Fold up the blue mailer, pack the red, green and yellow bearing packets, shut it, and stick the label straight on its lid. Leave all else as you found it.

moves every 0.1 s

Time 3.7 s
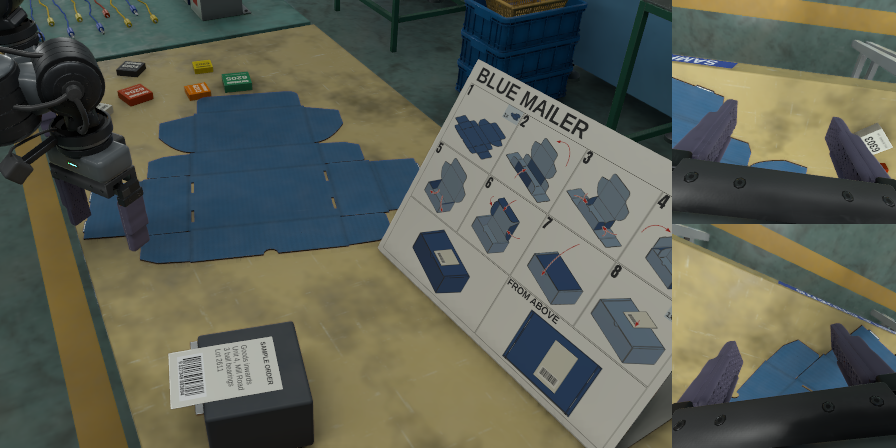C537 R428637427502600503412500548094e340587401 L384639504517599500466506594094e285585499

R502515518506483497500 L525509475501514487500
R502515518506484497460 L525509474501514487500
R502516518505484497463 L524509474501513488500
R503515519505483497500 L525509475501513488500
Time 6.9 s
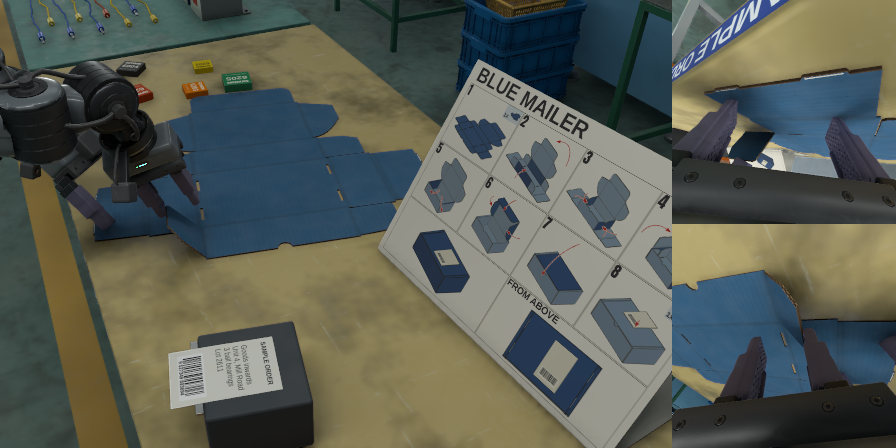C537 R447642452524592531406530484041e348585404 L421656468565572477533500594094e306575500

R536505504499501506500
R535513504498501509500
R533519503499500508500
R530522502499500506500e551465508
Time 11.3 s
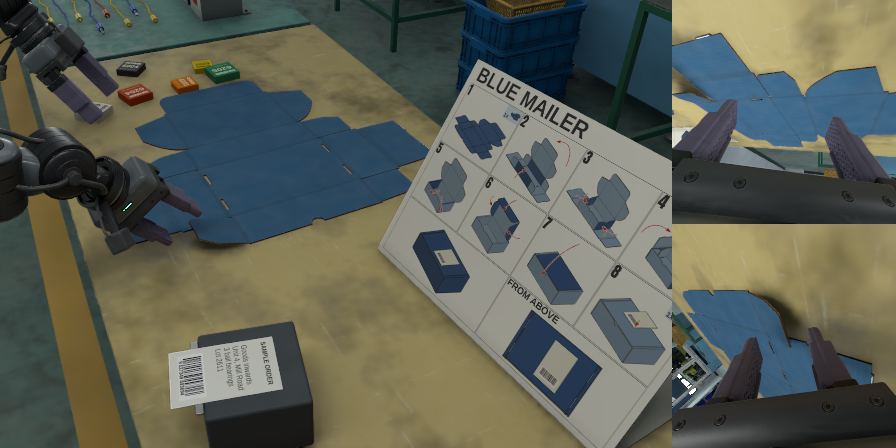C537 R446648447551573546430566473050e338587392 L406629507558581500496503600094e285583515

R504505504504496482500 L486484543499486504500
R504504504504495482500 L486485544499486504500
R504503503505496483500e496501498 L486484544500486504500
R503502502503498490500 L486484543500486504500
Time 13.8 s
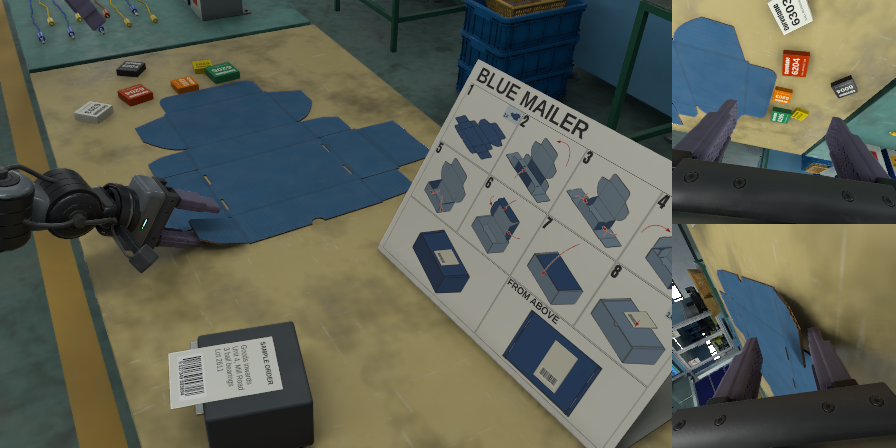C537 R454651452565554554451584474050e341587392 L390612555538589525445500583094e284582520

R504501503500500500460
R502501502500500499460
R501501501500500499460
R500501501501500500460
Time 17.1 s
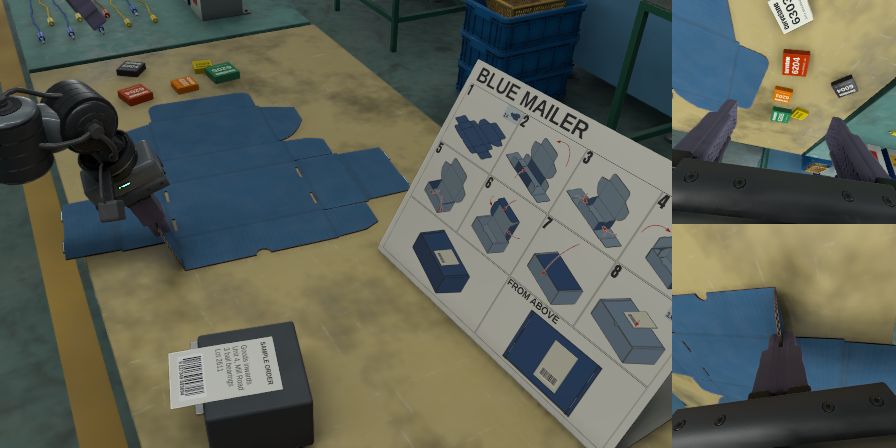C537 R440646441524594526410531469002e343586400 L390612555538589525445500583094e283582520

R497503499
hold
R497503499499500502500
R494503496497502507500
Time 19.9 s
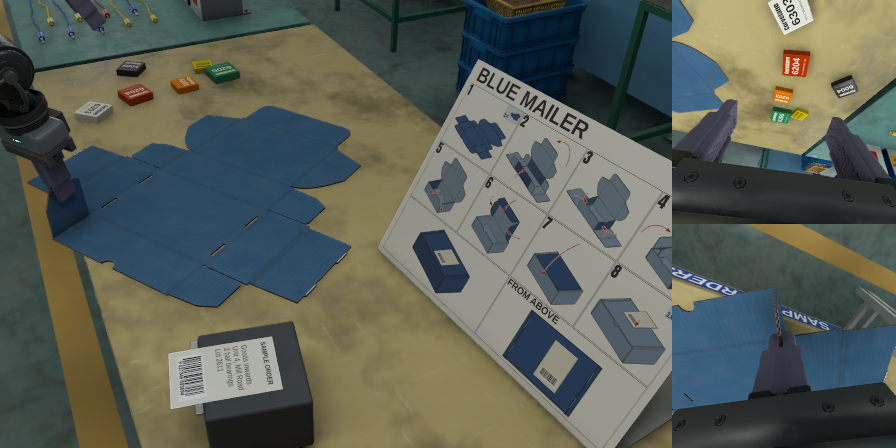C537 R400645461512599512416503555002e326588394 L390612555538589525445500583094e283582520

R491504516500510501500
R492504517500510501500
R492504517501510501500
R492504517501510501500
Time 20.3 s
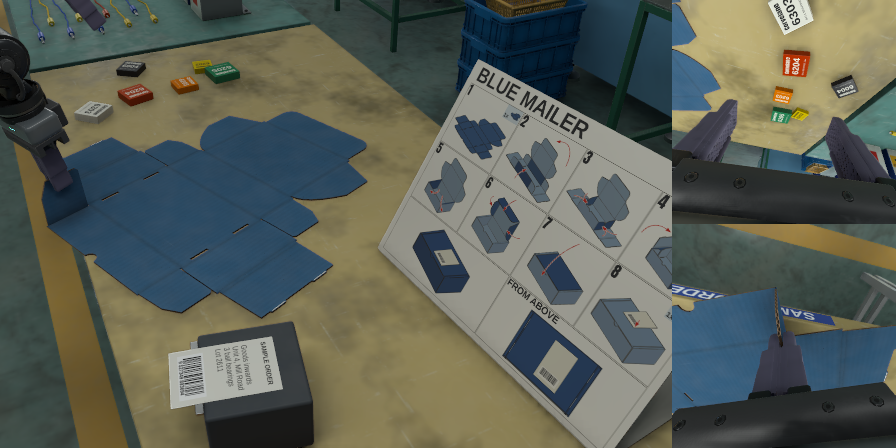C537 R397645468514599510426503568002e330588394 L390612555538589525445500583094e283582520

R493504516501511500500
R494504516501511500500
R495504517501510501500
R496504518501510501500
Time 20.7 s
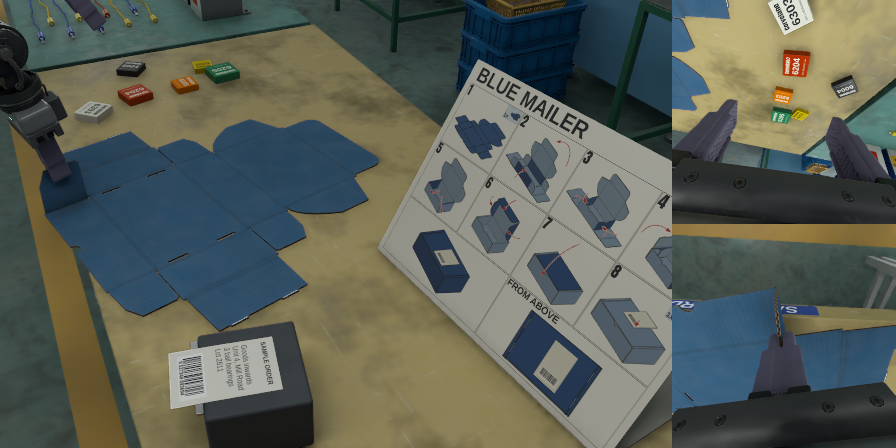C537 R395645474515599507439504579002e334588397 L390612555538589525445500583094e283582520

R496504517501510500500
R497504516501510500500
R497504516501510500500
R498504517501511500500
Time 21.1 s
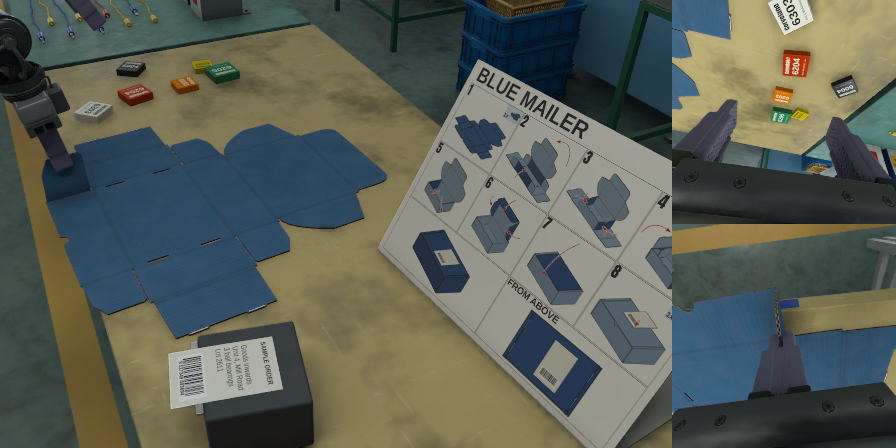C537 R394645481516599505452504588002e339587402 L390612555538589525445500583094e283582520

R499504516501511500500
R500504516502510500500
R500504515502510500500
R500504515501511500500
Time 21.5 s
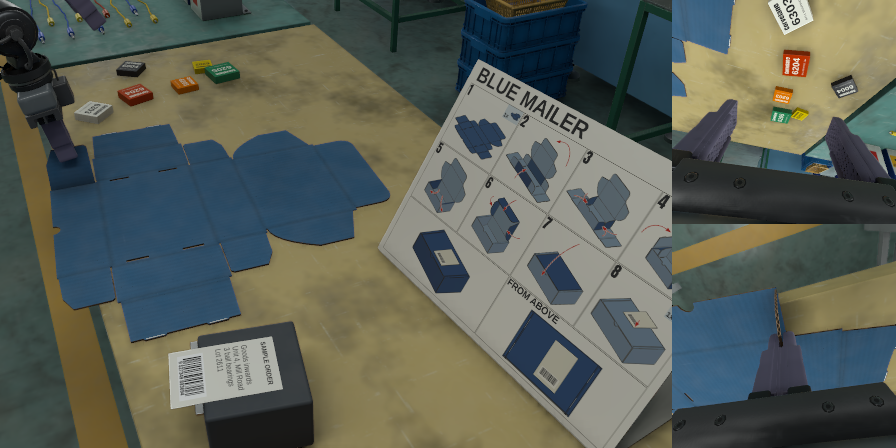C537 R394645488517599502467504594002e342585409 L390612555538589525445500583094e283582520

R501504514501510499500
R501504509501506499500
hold
hold
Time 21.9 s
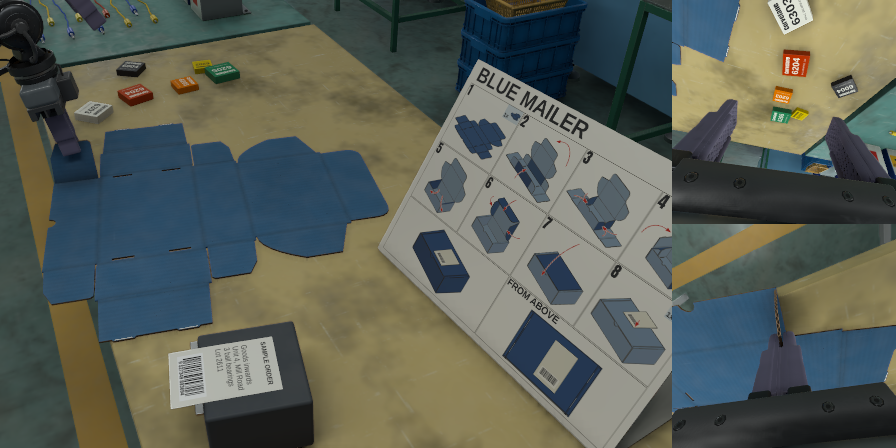C537 R394645491517599500476504597002e344584413 L390612555538589525445500583094e283582520

hold
R500504501501500499537
hold
hold
hold
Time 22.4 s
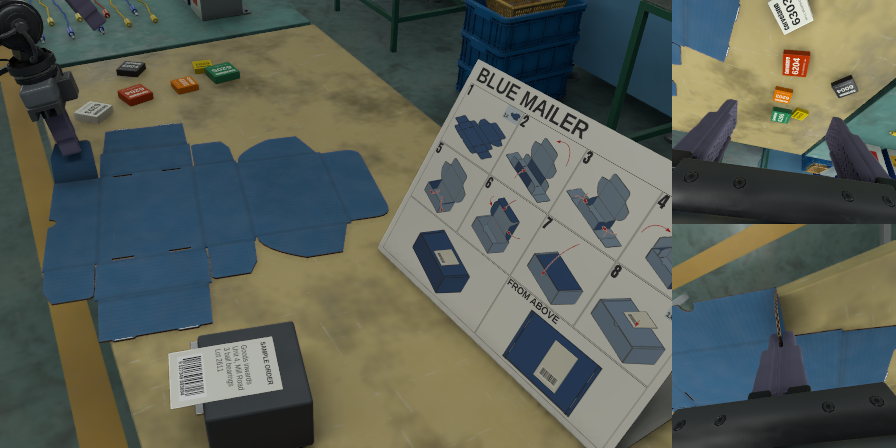C537 R394645492517599500476504597002e344584413 L390612555538589525445500583094e283582520

hold
hold
hold
hold
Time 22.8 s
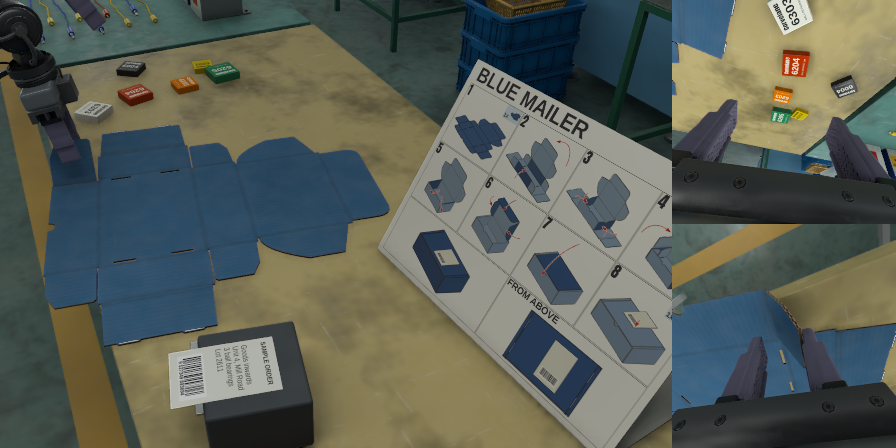C537 R394646492518598501476503597039e343584413 L390612555538589525445500583094e284582520

hold
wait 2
R500499502
R499498505
R497494512
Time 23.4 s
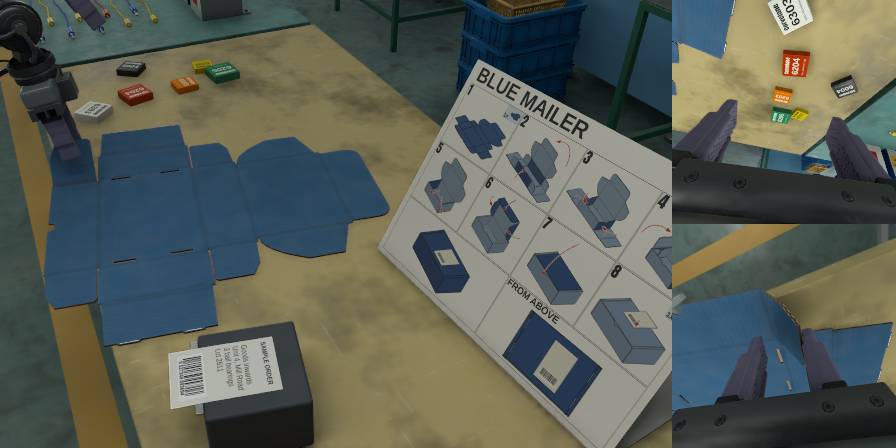C537 R393645493518598501476503597039e343584414 L390612555538589525445500583094e284582520

R496488517501499500500
R497480512502493498500
R499474504503486496500
R503473499504484496500
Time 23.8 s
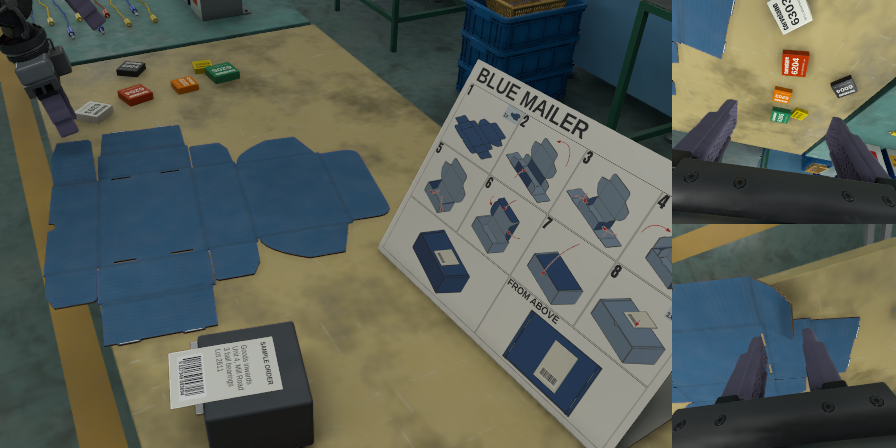C537 R393635498521597508462501593039e345584413 L390612555538589525445500583094e283582520

R506474501505483496500
R512477503505483495500
R517479503504483495500
R521481503504483495500
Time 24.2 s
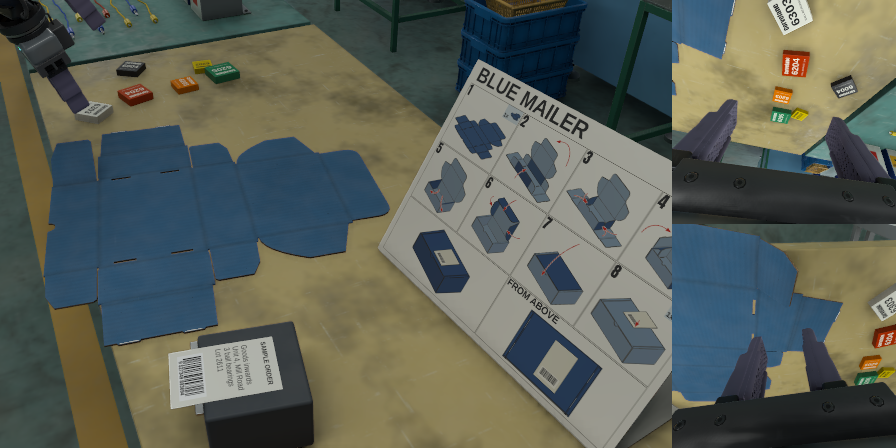C537 R399625498524595520439499580039e344585409 L390612555538589525445500583094e283582520

R522482504504484495500
R521483504505484495500
R522483504505483495500
R522483504504483495500
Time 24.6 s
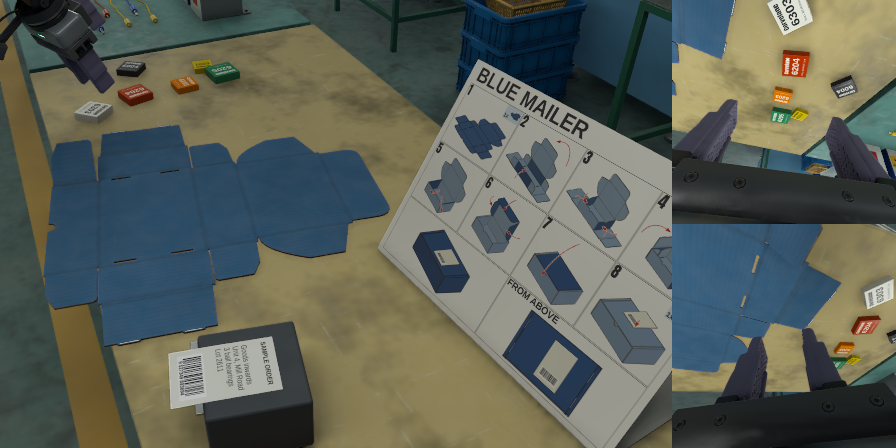C537 R408617500524591533421499561039e339585413 L390612555538589525445500583094e284582520

R521483504504485496500
R513490503503491497500
R503497501
hold
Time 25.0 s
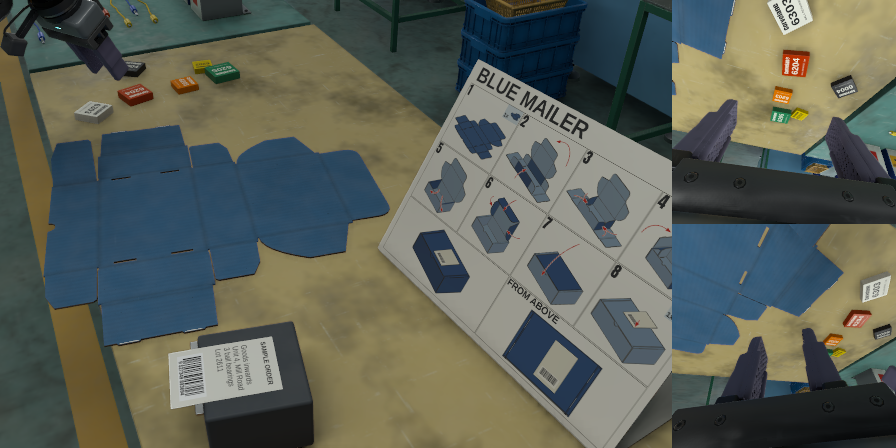C537 R413614501523589539414500552039e336584418 L390612555538589525445500583094e283582520

hold
hold
hold
hold
R501499501
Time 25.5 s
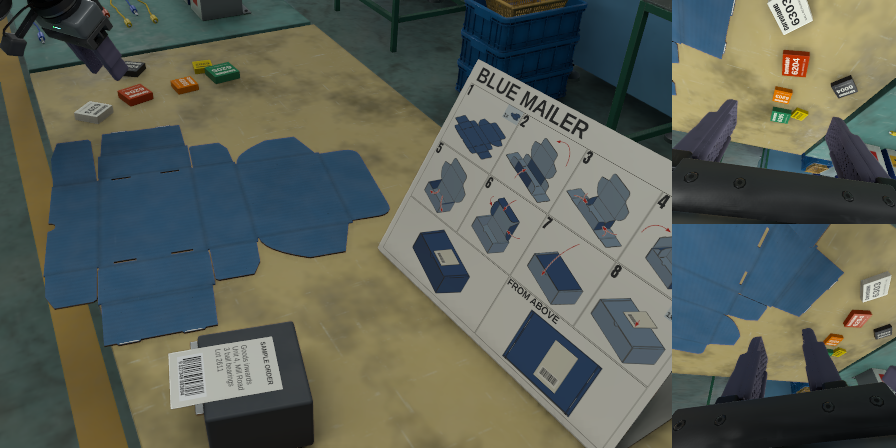C537 R413614501524589539414500552039e337584418 L390612555538589525445500583094e283582520

hold
R500500500
hold
hold
hold
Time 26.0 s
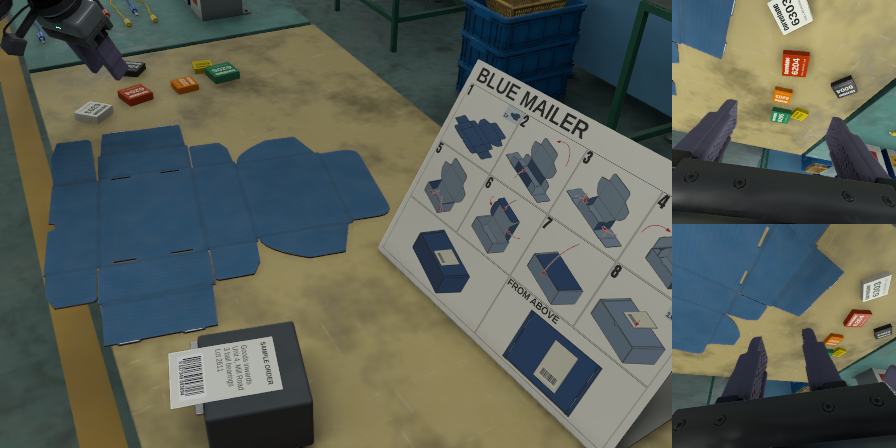C537 R413613501524589539414500552039e337584418 L390612555538589525445500583094e283582520

hold
Re505500497
hold
Re506500497
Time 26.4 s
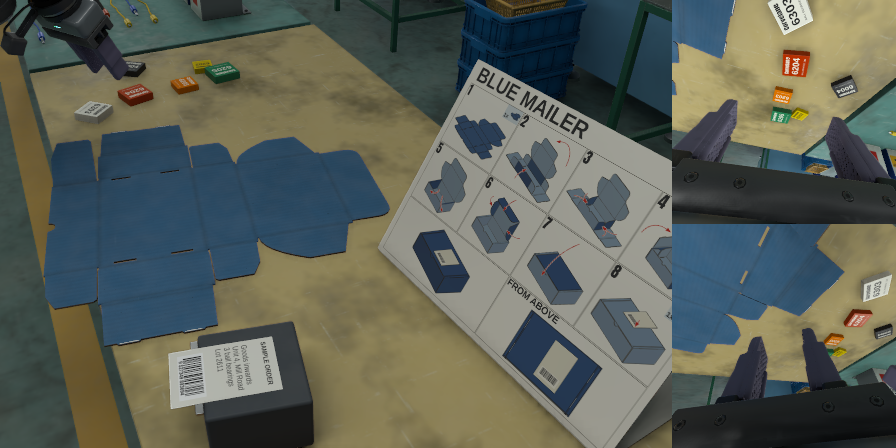C537 R413613501524589539414500552039e338584417 L390612555538589525445500583094e283582520

hold
hold
hold
hold
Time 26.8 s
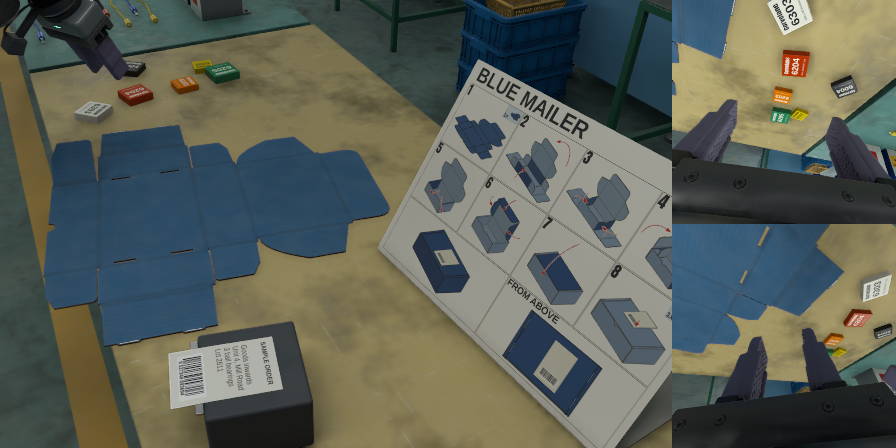C537 R413613501524589539414500552039e339584416 L390612555538589525445500583094e283582520

B500500494
B500500480
B500500463
B500500450
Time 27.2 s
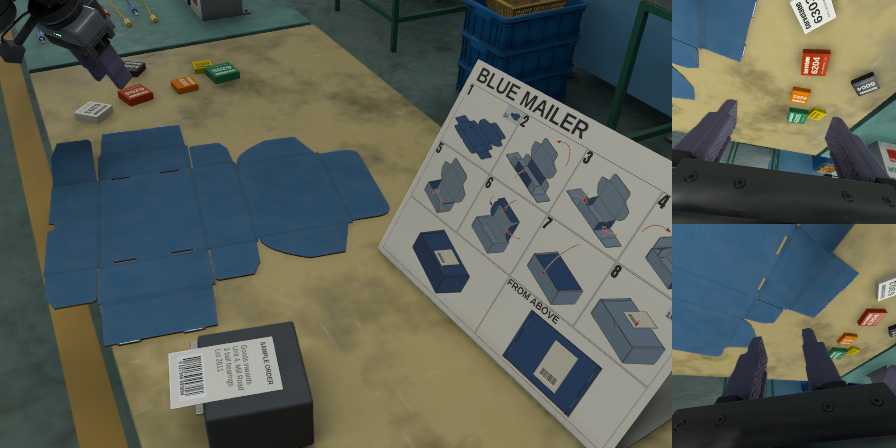C537 R417613491527589537419500559039e337584413 L399612546540589522452500588094e288582520

B500500440
B500500436
R500500500 B500500437
B500500444
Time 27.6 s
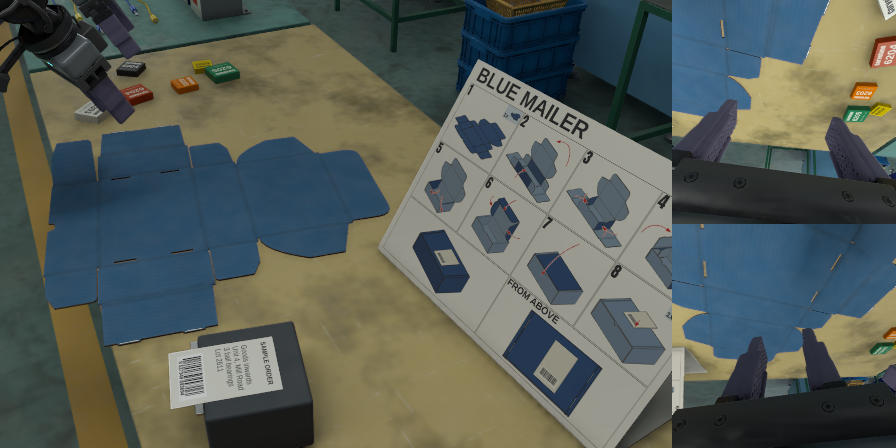C537 R425613464533589531432500573039e331584404 L417612522544589514470500595094e304582518

B500500455
B500500471
B500500487
hold
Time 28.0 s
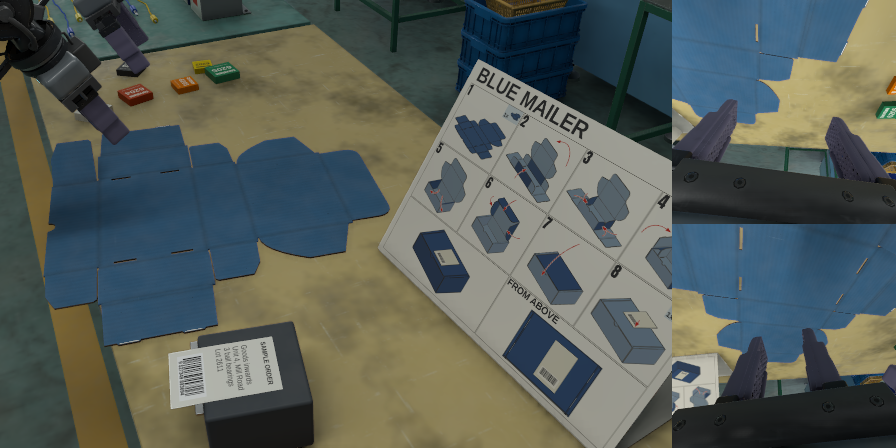C537 R426613453535589529438500578039e327584399 L423612512544589511477500597094e311582516

hold
hold
hold
hold
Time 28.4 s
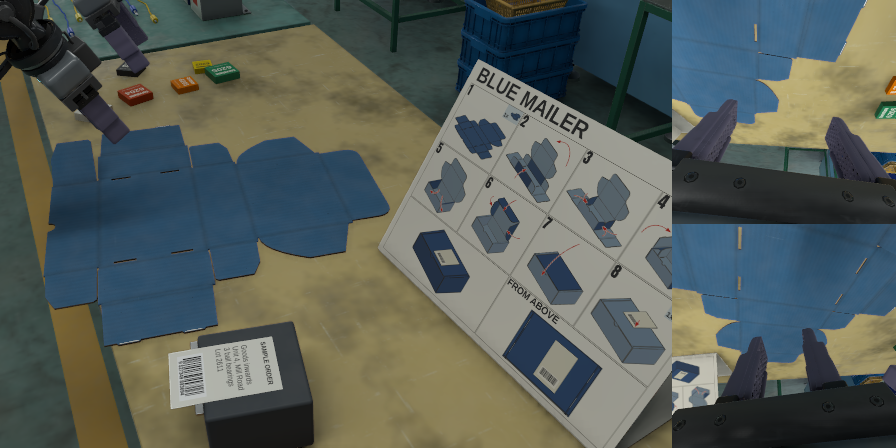C537 R426613454535589528437500578039e327584399 L423612512545589511477500597094e311582516

R500504500e500504500 L500504500e500504500
R500512500e500512500 L500512500e500512500
R499520500e500519500 L500520500e500519500
R499524500e499521499 L500524500e499521501
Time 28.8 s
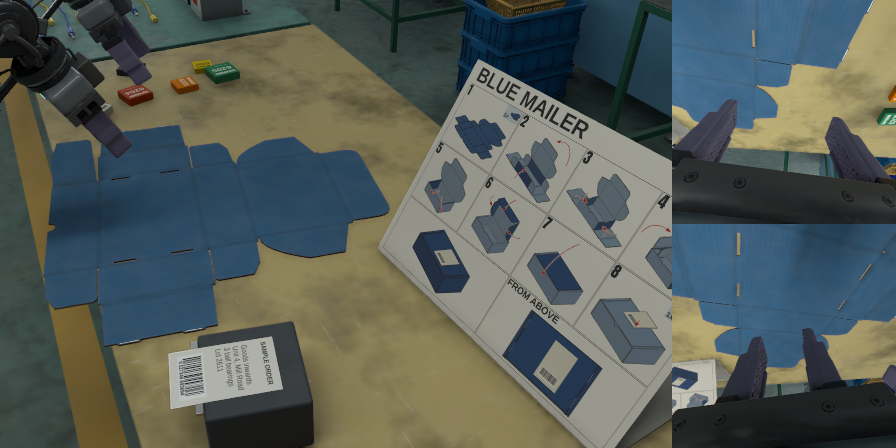C537 R426620454535589528437500578039e327589399 L423619512544589511477500597094e311587516

R500525500e499520499 L500525500e499520502
R500522500e500520500 L500522500e499520501
R500519500e500520500 L499519500e500520500
R501516500e501520501 L500517500e500520499
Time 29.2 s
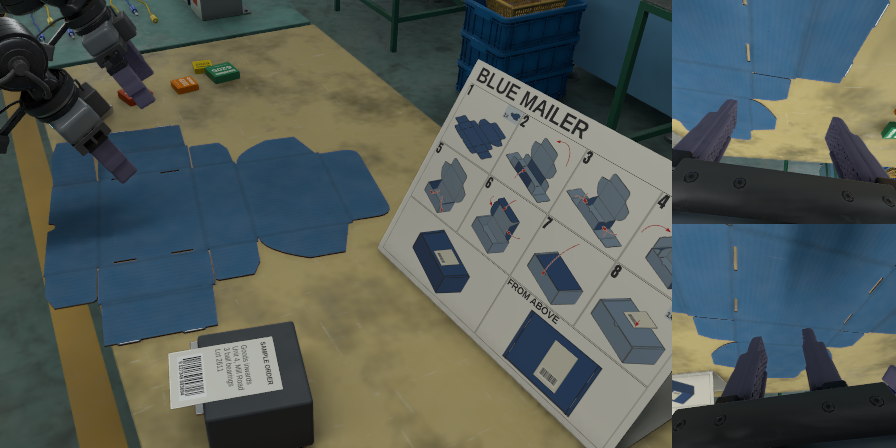C537 R426630454535589528437500578039e327598399 L423628512545589511477500597094e311596517

R501511500e501517502 L500511500e501518498
hold
L501500500
hold
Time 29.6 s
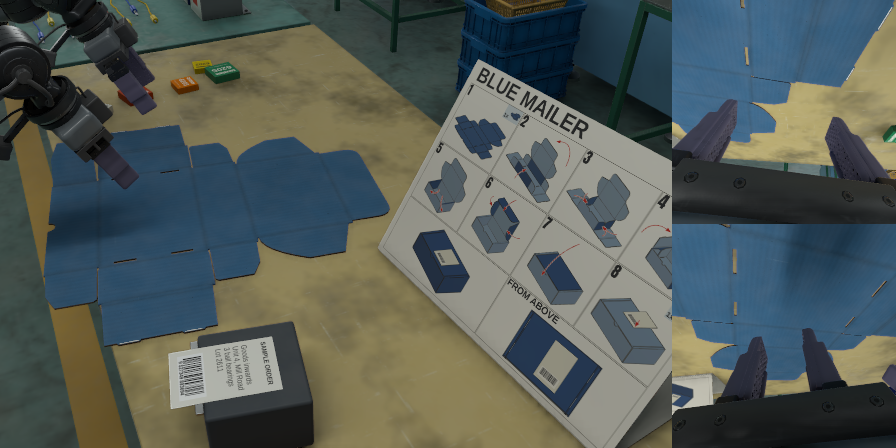C537 R426631454536589529437500578039e327602400 L423630512545589511477500597094e311601516

hold
R499501500
R500505503500497500540 L504506502500500500460
R504517510500491500540 L515522507498499500460
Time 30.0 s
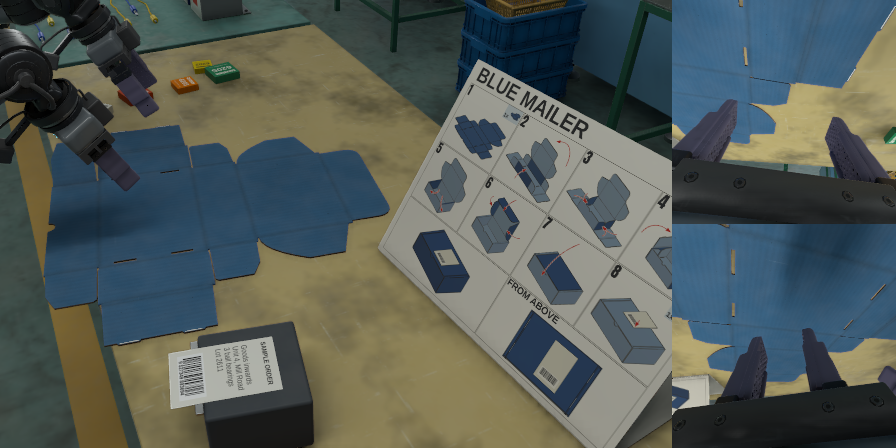C537 R426634455534589530434500575039e327602400 L425633513545589510477500597094e311600516

R507526516500486500540 L526534510497499499460
R508529518500484500540 L533536511497499499500
R507529518500484500540e520493503 L535534511496499499500
R506529518500484500540 L536533510496498499460
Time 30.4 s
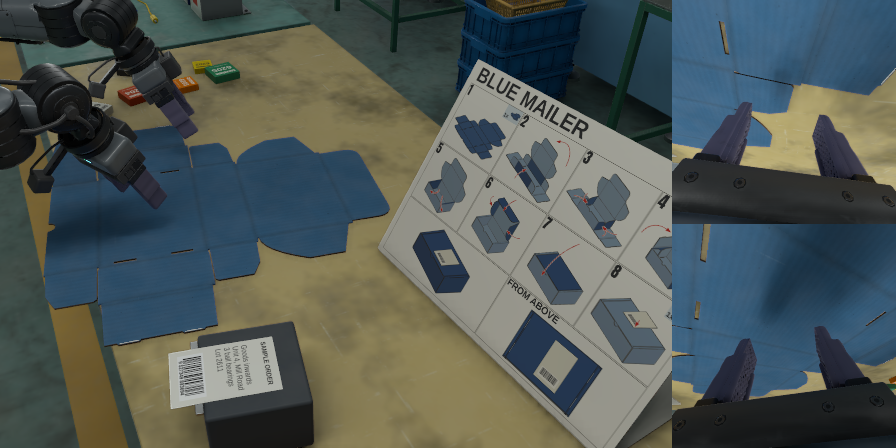C537 R430647463526589537418500557071e334599404 L439649518545589506475506597058e322595517

R506527514500487500531 L531530507497499499473
R503522507501493500500 L517522503
R500519501 L504514499
R498518499 L498508497
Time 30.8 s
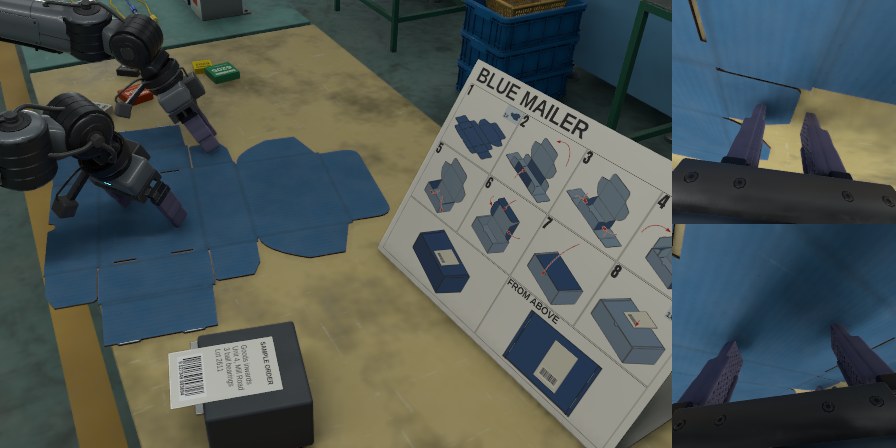C537 R431657466522589540413500549094e340597404 L445657519546589505474508596039e332590516

R499514499
R499511500
hold
hold
L502502492
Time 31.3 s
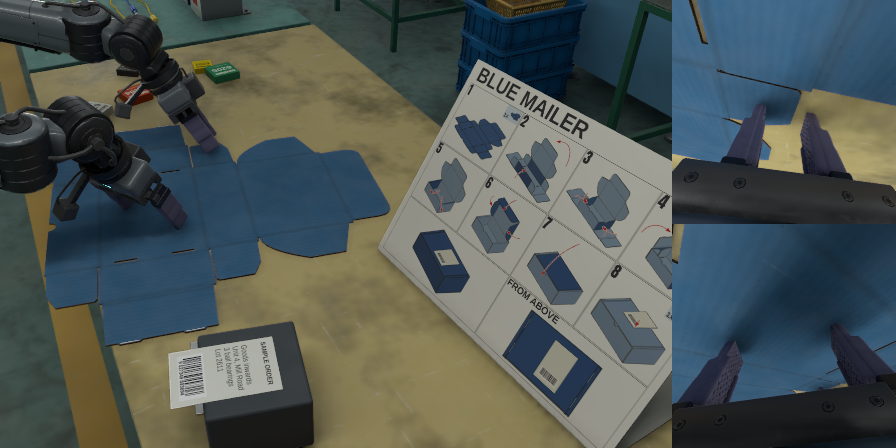C537 R431657466523589540413500549094e340597403 L445657519546589506474507596039e332590516

L504502486
L503501487
L501500494498500499500
L500496497495500499500
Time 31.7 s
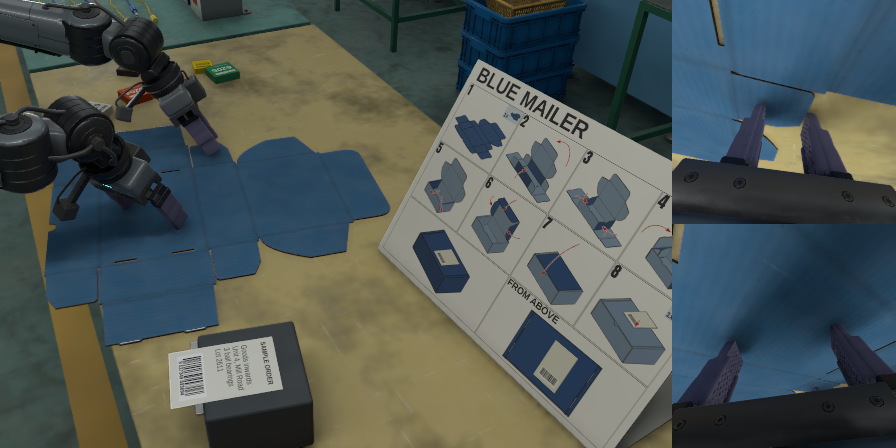C537 R431657466523589540413500549094e340597403 L446657516546589505473509596040e333589514

L500491496493500498500
L500485495491500497500
L501482494489501497500
L502481491488501497500
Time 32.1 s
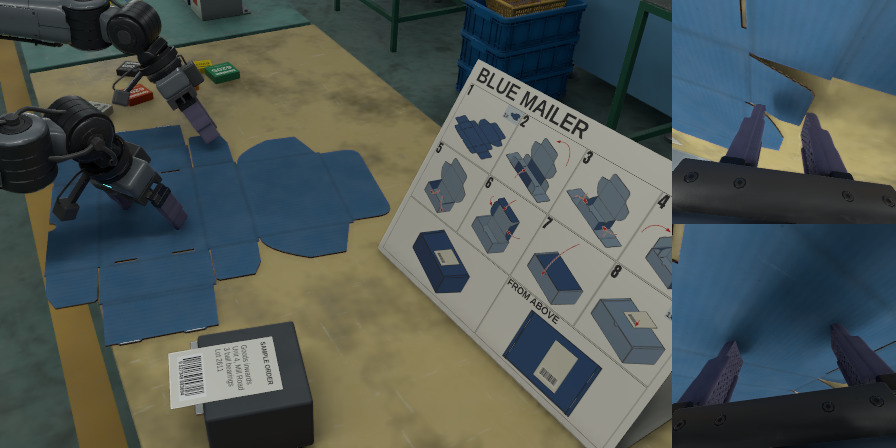C537 R431657466522589540413500549094e340597403 L447650516549587493474522594040e331591513

L502481488488500497500
L503482483490500497500
L504484479493501498500
L507488474497501500500
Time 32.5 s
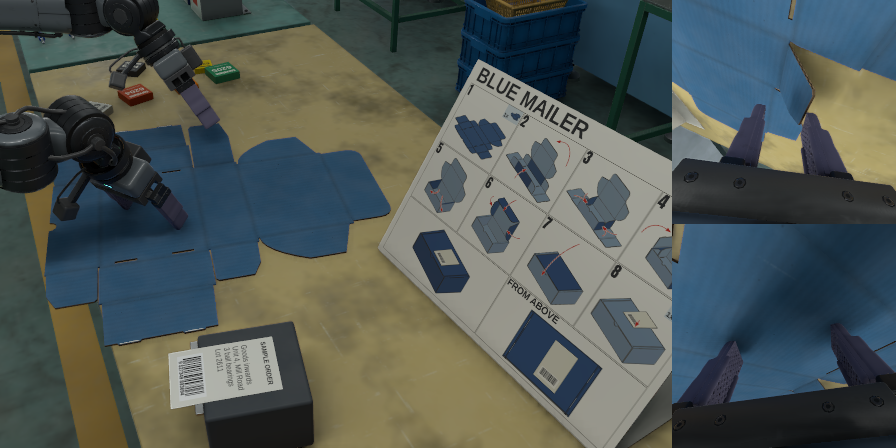C537 R431657466523589540413500550094e340597403 L449641510552584483475534591040e331591509

L510495470501500501500
L512504467504500502500
L512513467506501502500
L510522470507501502500
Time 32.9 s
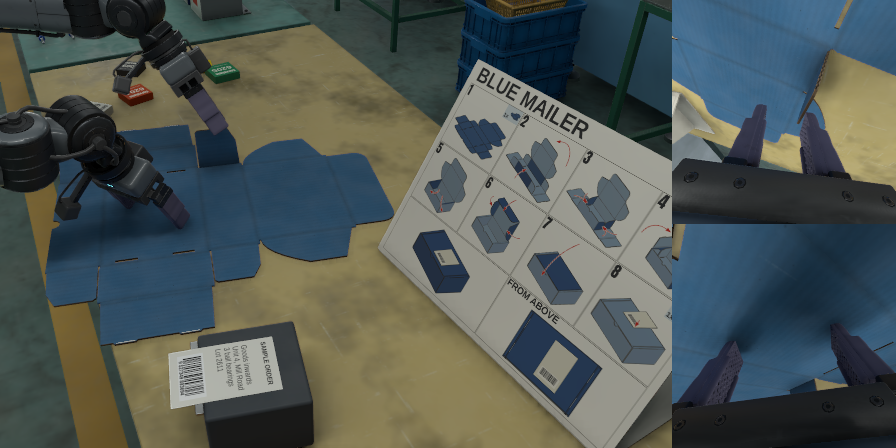C537 R432657466523589540414500550094e340597403 L454638497550586491475525594037e336588506

L509529475508500503500
L509534483507499503500
R495511497 L510521483506500500500
L505520485
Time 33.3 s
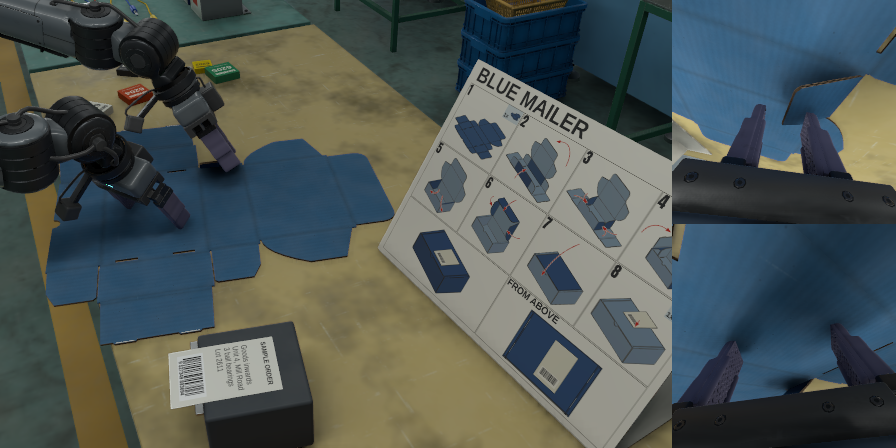C537 R432657466524588540414500550094e340597403 L459649489547588500474514595039e345580502

L501522490501501500500
L500515495
L498505498
L490494502499500500500
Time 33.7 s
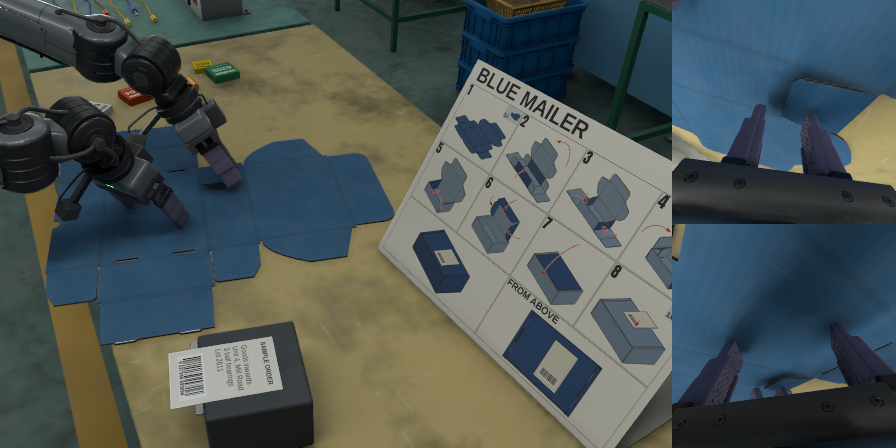C537 R432657466524588540414500550094e340597403 L459654487547588500474514596039e348575499

L481486506
L477483507499500500500
L473480509498500500500
L465478512498500500500
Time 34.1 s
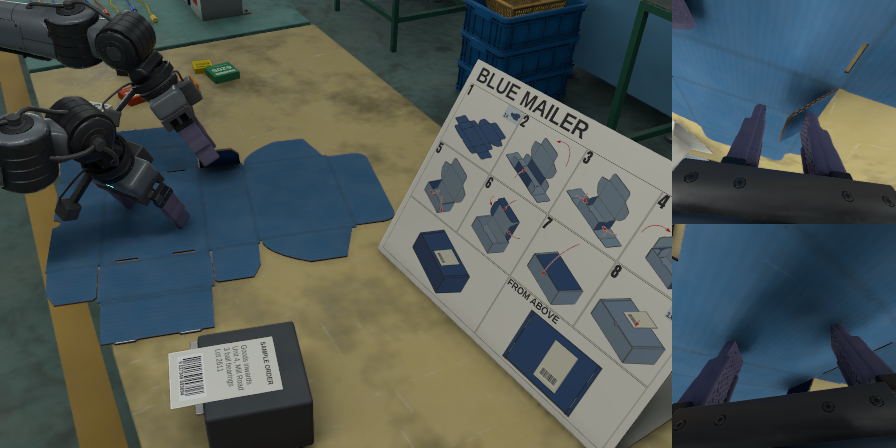C537 R432657466524588540414500550094e340597403 L448645491548588498474516595039e334589504

L459485515498500500500
L455495516498500500500
L454502517498500499500
L454504517
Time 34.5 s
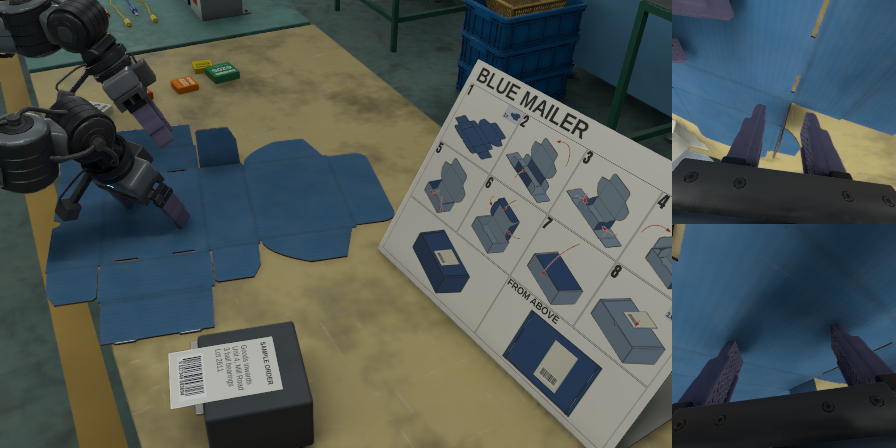C537 R432657466524588541414500550094e340597403 L429642498549587495475519595039e315600506

L454504517498500500500e457514499
L454504517e458511494
L454506512498500500500e457509489
L454509503e457507488
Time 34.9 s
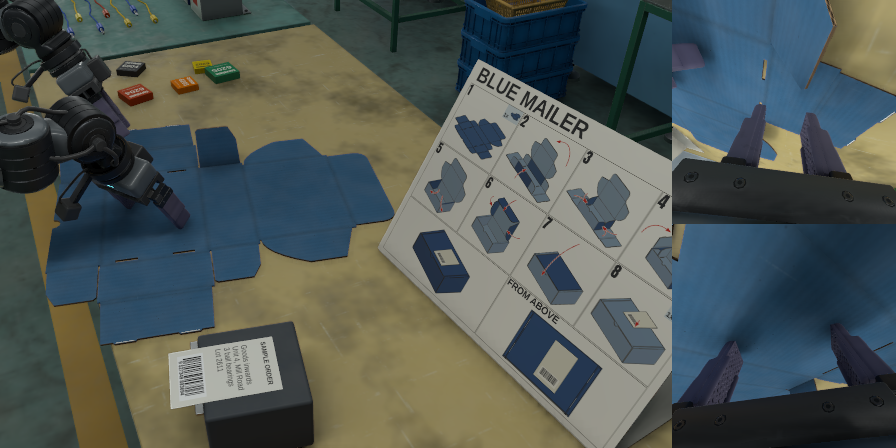C537 R432657466524588541414500550094e340597403 L409644505549587493475522594039e295606503

L454512496498500500500e455504490
L455514489e455501493
L469510490499500500500e468500497
L487504495e488500500
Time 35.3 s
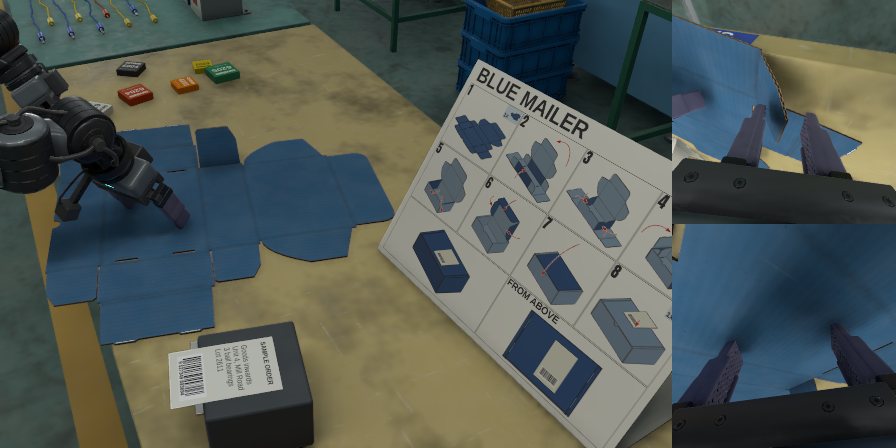C537 R432657466524588541414500550094e340597403 L393649501550586491475524594039e277606500

R495511498498499501500 Le499500500
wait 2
L499501500
L498501500
L497502500
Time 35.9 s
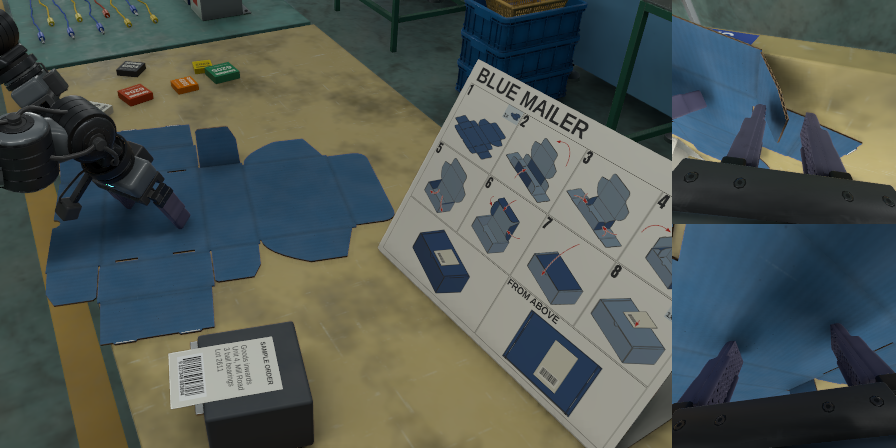C537 R432657466523589540414500550094e340597403 L394648501549586491475524594039e277606500

hold
hold
L507496492500502500500
L513491484499504500500
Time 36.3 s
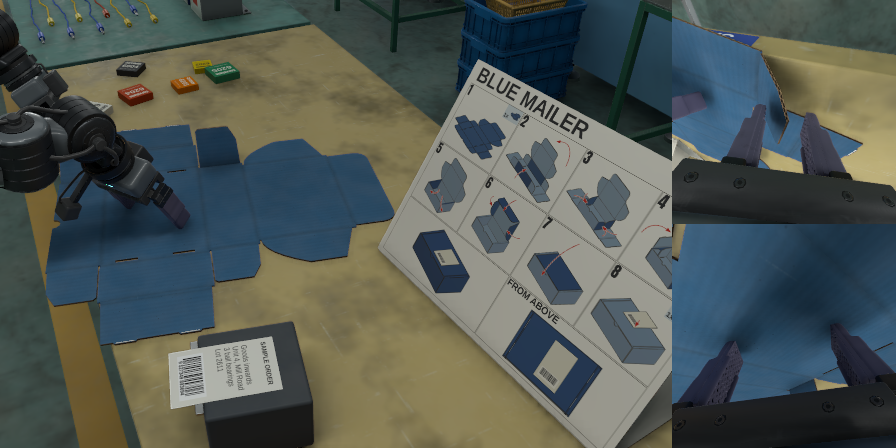C537 R432657466524588540414500550094e340597403 L395648500549586491476524594039e278607500

L511488481498503500500
L504488483497501500500
L502491483496500499500
L503493482
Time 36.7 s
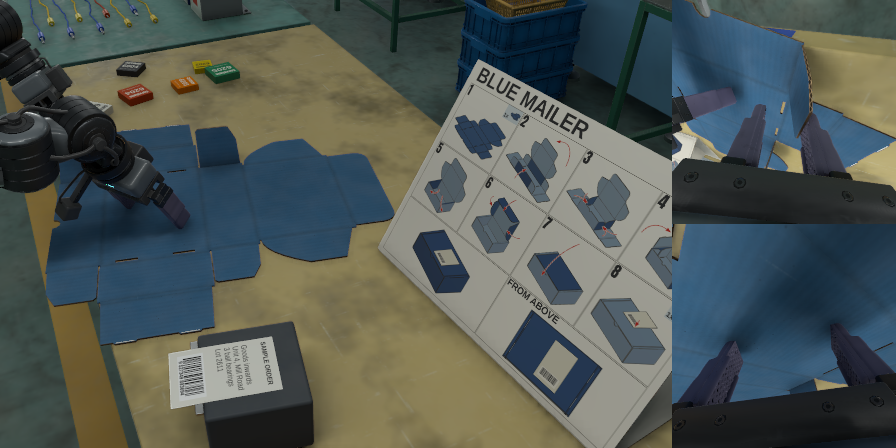C537 R432657466523589540414500550094e340597403 L399643492550585486479528594039e282606495

L506497479501500500500
L508501476503500501500
L507507475506500502500
L505512475508500502500
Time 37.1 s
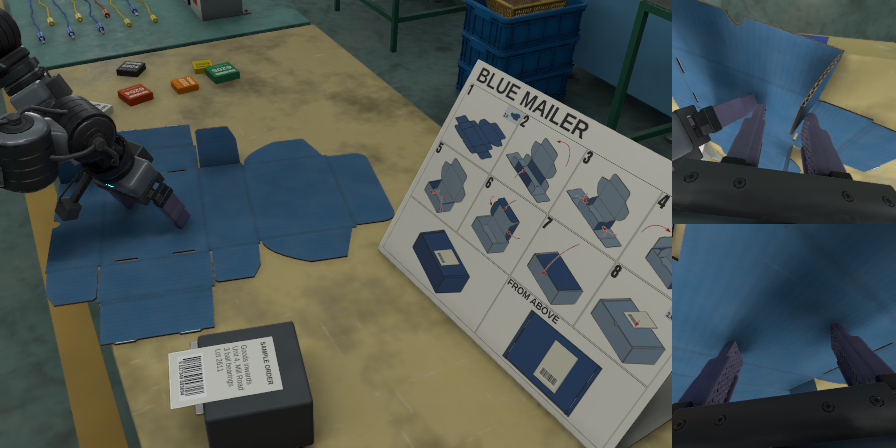C537 R432657466524588540414500550094e340597403 L402643482549587490478523595039e287606505

L503516479507500501500
L502519481506500501500
L501521485
L500521489
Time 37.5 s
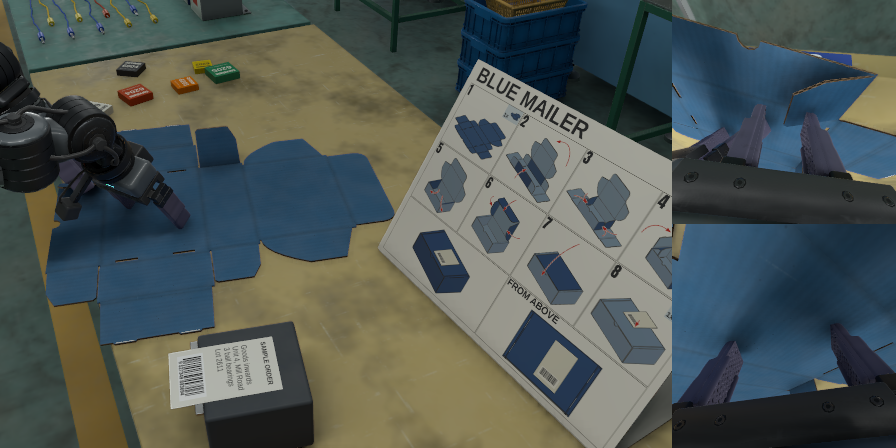C537 R432657466523589540414500550094e340597403 L404651475547588498477514596039e296605515

L499515493
L497504498501501500500
L489493504503500498500
L479483510506499495500
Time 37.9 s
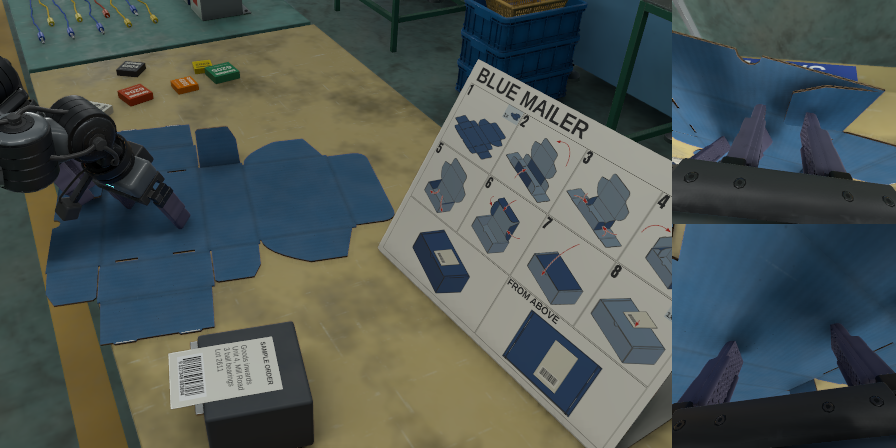C537 R432657466523589540414500550094e340597403 L402653474549587500478512597039e296604518

L476481518507500493500
L478485524507500493500
L483491529507499494500
L489497530507499495500e508479541
